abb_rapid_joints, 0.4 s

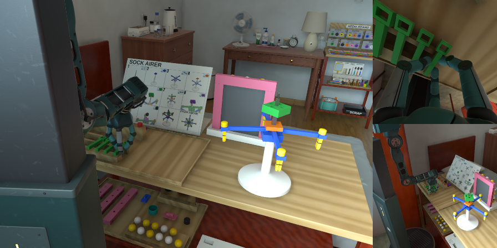R joints 24 -3 98 40 -96 90, 365 -49 823, 1 0 -100, -34 -94 0, 19, tips 0 -17 153, 15 9 152, -16 9 153. Torso joints 771. Base. Camera -529 -294 1340, 91 1 -42, 3 -100 3
MoveAbsJ [23.9,-2.8,98.3,40.4,-96.3,90.0], vmax, fine, tool0;
g_MoveTo 18.8;
Set_thumb [0.0,-17.1,153.1];
Set_index [15.4,8.9,152.2];
Set_middle [-15.7,9.1,152.7];
Set_torso [770.9];
Set_base [0.0,0.0,0.0];

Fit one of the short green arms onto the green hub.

MoveAbsJ [24.0,-3.0,99.4,40.5,-97.2,90.7], vmax, fine, tool0;
g_MoveTo 0.5;
Set_thumb [0.0,-4.0,145.9];
Set_index [0.6,-0.1,144.2];
Set_middle [-0.1,0.7,143.6];
Set_base [0.1,0.0,0.0];
